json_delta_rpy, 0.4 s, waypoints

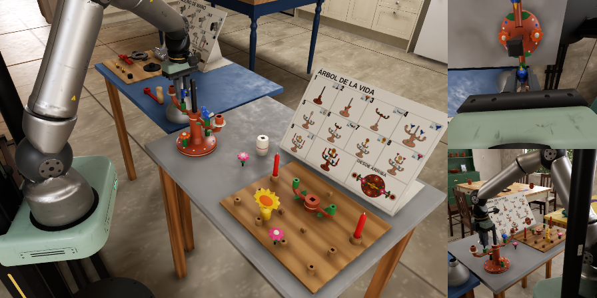R 356 383 976, 0 -1 -100, -84 -54 0, 21. Base. Camera 372 -649 1514, 9 79 -60, 99 -12 -1

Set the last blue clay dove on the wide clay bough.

{"arm": {"position": {"x": -0.1, "y": -0.2, "z": -9.8}, "rotation": {"roll": -0.4, "pitch": 0.0, "yaw": 0.0}, "grip": 0.15}, "base": {"forward": -0.1, "left": 0.1, "turn_left": 0.0}}
